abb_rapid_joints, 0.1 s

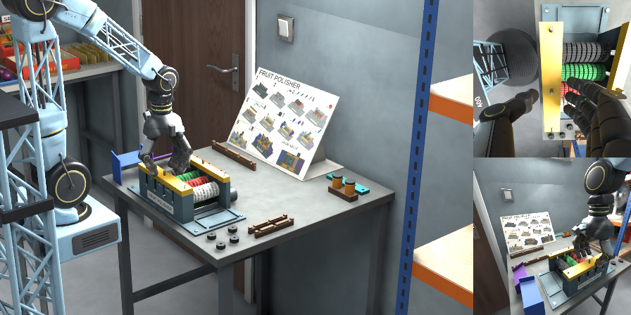R joints -1 -8 -1 141 -1 46 6, 401 -1 145, 1 -1 -100, 100 -9 1, 50, tips 0 -37 176, 30 35 178, 0 35 178, -30 35 178. Torso joints 386. Base. Camera -761 -1801 1104, 57 72 -40, 78 -62 0
MoveAbsJ [-1.1,-7.9,-0.9,141.3,-0.9,46.1,6.1], vmax, fine, tool0;
g_MoveTo 49.5;
Set_thumb [0.0,-37.5,175.9];
Set_index [30.3,35.0,177.5];
Set_middle [0.0,35.3,177.9];
Set_ring [-30.3,35.1,177.8];
Set_torso [386.3];
Set_base [0.0,0.0,0.0];

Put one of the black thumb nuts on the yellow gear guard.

MoveAbsJ [1.0,-8.8,-1.8,140.2,-0.7,48.5,11.6], vmax, fine, tool0;
g_MoveTo 50.0;
Set_thumb [0.0,-38.3,175.8];
Set_index [30.3,35.1,177.5];
Set_middle [0.0,35.7,177.8];
Set_ring [-30.3,35.4,177.7];
